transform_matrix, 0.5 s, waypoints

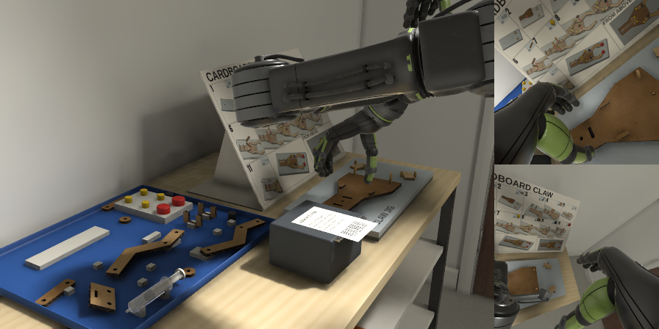R 422 61 361, 0 0 -100, 100 0 0, 96, tips 15 -12 123, 21 106 124, 4 106 125, -13 107 122, -28 104 102. L 435 195 82, -1 1 -100, -78 -62 0, 67, tips 15 -6 124, 21 -88 125, 4 -87 125, -12 -88 121, -28 -90 109. Base. Camera -465 675 450, 90 -28 -33, -29 -96 0
right matrix: 0.000 1.000 -0.002 0.422 1.000 0.000 -0.002 0.061 -0.002 -0.002 -1.000 0.361; gripper: 0.096; thumb: 0.015 -0.012 0.123; index: 0.021 0.106 0.124; middle: 0.004 0.106 0.125; ring: -0.013 0.107 0.122; little: -0.028 0.104 0.102
left matrix: 0.624 -0.782 -0.007 0.435 -0.782 -0.624 0.012 0.195 -0.014 -0.002 -1.000 0.082; gripper: 0.067; thumb: 0.015 -0.006 0.124; index: 0.021 -0.088 0.125; middle: 0.004 -0.087 0.125; ring: -0.012 -0.088 0.121; little: -0.028 -0.090 0.109
base: 0.000 0.000 0.000

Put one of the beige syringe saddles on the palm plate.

right matrix: 0.000 1.000 -0.001 0.422 1.000 0.000 -0.001 0.061 -0.001 -0.001 -1.000 0.361
left matrix: 0.622 -0.783 -0.011 0.434 -0.783 -0.622 0.013 0.195 -0.017 0.001 -1.000 0.084; gripper: 0.065; thumb: 0.045 -0.025 0.122; index: 0.022 -0.105 0.122; middle: 0.004 -0.098 0.126; ring: -0.013 -0.093 0.121; little: -0.028 -0.091 0.109
